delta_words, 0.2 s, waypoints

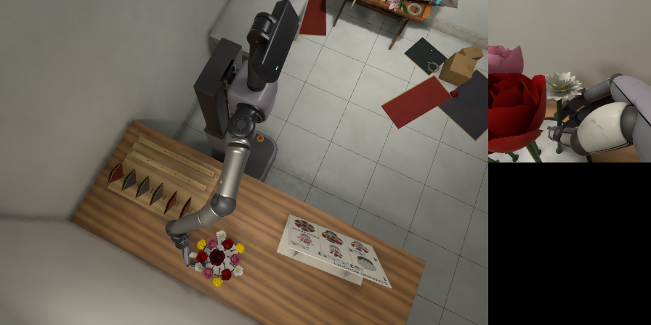R -161 1277 -140, 87 38 -31, -40 21 -89, 3, tips 13 32 104, 18 49 106, 3 46 106, -11 42 102. Base. Camera 1427, 1 97 23, 100 -1 0

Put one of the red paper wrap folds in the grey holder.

R left 15 up 7 away 5 open 22t500486500i500514500m500514500r499522501 B500500500
